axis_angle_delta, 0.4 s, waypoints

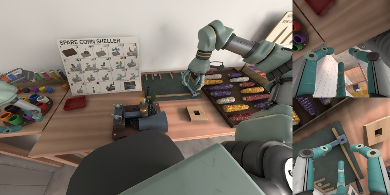R 391 -426 80, -9 2 -100, -31 95 4, 54, tips 0 -37 146, 30 17 146, -30 17 146. L 394 266 149, 1 0 -100, -27 -96 -1, 45, tips 0 30 146, 27 -15 147, -26 -16 146. Base. Head -22 47. Camera 98 -31 430, 63 -25 -73, -37 -93 0

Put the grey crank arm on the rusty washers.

right position: -1.1 -2.0 -1.4; rotation: -0.24 0.21 -0.95 2.0; gripper: 5.9; thumb: 0.0 -0.1 0.0; index: 0.3 0.2 0.1; middle: -0.3 0.2 0.1
left position: 0.0 0.1 -0.1; rotation: 0.97 0.23 -0.01 0.9; gripper: 4.6; thumb: 0.0 0.0 0.0; index: 0.0 0.0 0.0; middle: -0.1 -0.1 0.0
base: 0.0 0.0 0.0
